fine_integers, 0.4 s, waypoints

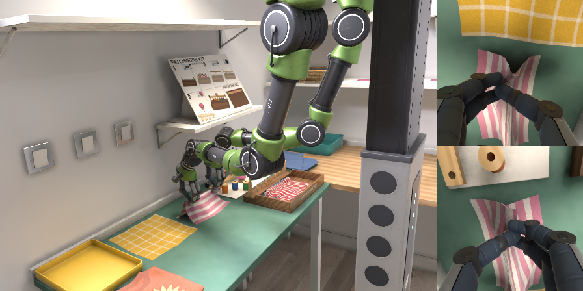R 597 -86 80, 0 -1 -100, -100 0 0, 0, tips 0 4 140, 12 5 142, -12 5 147. L 599 86 81, 0 1 -100, 100 -1 0, 0, tips 0 -9 138, 12 -17 145, -12 -17 145. Base. Camera -291 1031 670, 58 -76 -28, -80 -59 -6
59708,-8602,8018,22150,-22237,73,0,0,403,14037,1151,546,14198,-1151,518,14721,59901,8622,8067,-22275,-22121,-139,0,0,-925,13825,1152,-1721,14528,-1151,-1665,14519,0,0,0

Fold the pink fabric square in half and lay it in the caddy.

59442,-8617,8555,22141,-22226,69,0,0,2862,12062,1152,-1062,13337,-1151,-2615,12692,59580,8671,8525,-22267,-22112,-122,0,0,-2953,12147,1152,820,13347,-1152,861,13299,-1,3,1
